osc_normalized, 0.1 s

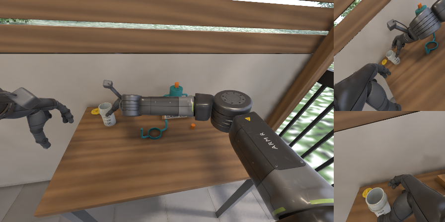R 694 49 105, 37 64 -67, 87 -50 1, 80, tips 15 -1 124, 24 94 125, 6 95 125, -10 40 66, -21 39 60. L 495 184 195, 0 0 -100, -95 30 0, 79, tips 15 0 125, 24 -94 126, 6 -94 125, -10 -40 66, -21 -39 60. Camera 158 -26 486, 74 -26 -62, -30 -95 5

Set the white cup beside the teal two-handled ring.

[0.021, 0.032, -0.049, 0.000, 0.000, 0.000, -0.62, 0.000, -0.014, -0.004, 0.000, 0.000, 0.000, 0.000, 0.000, 0.000, -0.006, -0.002, 0.000, 0.000, 0.000, 0.000, 0.000, 0.000, 0.000, 0.000, 0.000, 0.000, -0.65, 0.000, 0.000, 0.000, 0.000, 0.000, 0.000, 0.000, 0.000, 0.000, 0.000, 0.000, 0.000, 0.000, 0.000, 0.000]
